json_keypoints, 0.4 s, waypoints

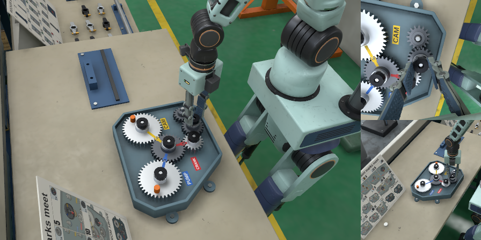R 299 -32 101, 0 0 -100, -91 -41 1, 31. Base. Camera 605 551 828, -27 -60 -75, -94 34 7
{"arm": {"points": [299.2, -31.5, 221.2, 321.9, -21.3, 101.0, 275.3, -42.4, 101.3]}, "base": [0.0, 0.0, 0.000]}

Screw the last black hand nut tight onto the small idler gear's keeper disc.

{"arm": {"points": [299.2, -31.4, 221.4, 316.0, -23.9, 101.3, 281.2, -39.8, 101.5]}}
